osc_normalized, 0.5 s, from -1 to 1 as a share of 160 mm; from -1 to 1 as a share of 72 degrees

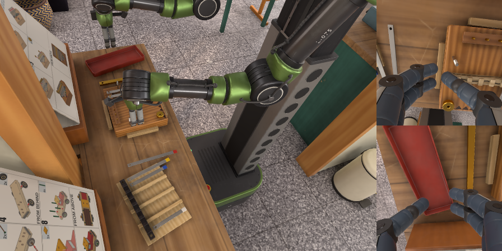R 527 -344 146, -1 0 -100, -1 100 0, 28, tips 0 -23 145, 12 22 147, -12 22 147. L 521 35 109, 0 1 -100, 1 -100 -1, 5, tips 0 12 145, 12 -10 146, -12 -11 147. Base. Camera 618 556 808, -30 -51 -81, -92 36 12

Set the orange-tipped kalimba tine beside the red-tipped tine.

[0.000, -0.002, -0.001, 0.000, 0.000, 0.000, 0.55, 0.000, 0.000, 0.000, 0.000, 0.000, 0.000, 0.000, 0.000, 0.000, 0.005, -0.600, -0.051, 0.000, 0.000, 0.000, 0.91, 0.000, 0.000, 0.000, 0.000, 0.000, 0.000, 0.000, 0.000, 0.000, 0.000, 0.000, 0.000]
